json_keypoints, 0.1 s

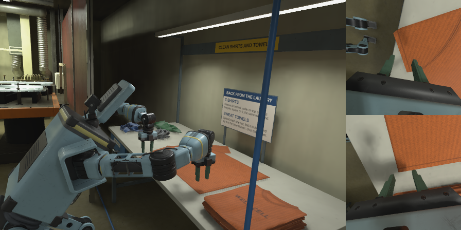R 607 -375 879, 1 0 -100, 100 0 1, 46. L 518 88 873, 0 0 -100, 100 0 0, 46. Base. Camera -85 -1227 1404, 50 84 -20, 87 -50 6
{"right": {"points": [605.6, -374.4, 998.9, 573.6, -374.6, 878.6, 639.7, -374.5, 879.2]}, "left": {"points": [518.1, 87.4, 992.7, 550.8, 87.8, 872.6, 484.8, 87.8, 872.8]}, "base": [0.0, 0.0, 0.000]}

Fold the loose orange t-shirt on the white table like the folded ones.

{"right": {"points": [603.6, -374.0, 987.9, 571.7, -374.3, 867.6, 637.7, -374.1, 868.2]}, "left": {"points": [518.1, 87.4, 981.7, 550.8, 87.8, 861.6, 484.8, 87.8, 861.8]}}
